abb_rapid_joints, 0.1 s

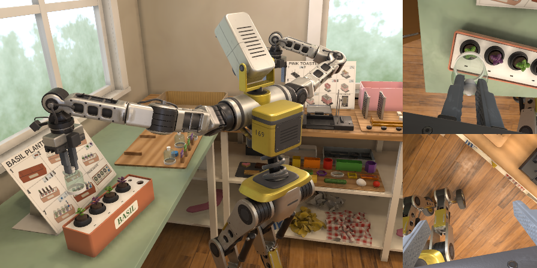R joints 3 106 31 119 -58 110 -141, 281 -350 1116, 0 0 -100, 0 -100 0, 110. L joints 51 124 -52 60 106 -104 -26, 79 716 1101, 0 0 -100, 49 -87 0, 16. Torso joints 372. Base. Camera -925 927 1583, 76 -52 -39, -58 -81 -6
T_ROB_R: MoveAbsJ [2.6,105.7,31.4,119.3,-57.8,109.7,-140.8], vmax, fine, tool0;
T_ROB_R: g_MoveTo 110.0;
T_ROB_L: MoveAbsJ [51.4,124.3,-51.5,59.8,105.9,-104.3,-26.0], vmax, fine, tool0;
T_ROB_L: g_MoveTo 16.2;
Set_torso [372.4];
Set_base [0.0,0.0,0.0];

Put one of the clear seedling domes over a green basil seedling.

T_ROB_L: MoveAbsJ [55.2,124.4,-56.4,62.9,105.5,-101.6,-24.8], vmax, fine, tool0;
T_ROB_L: g_MoveTo 0.4;
Set_base [0.3,-0.1,0.0];
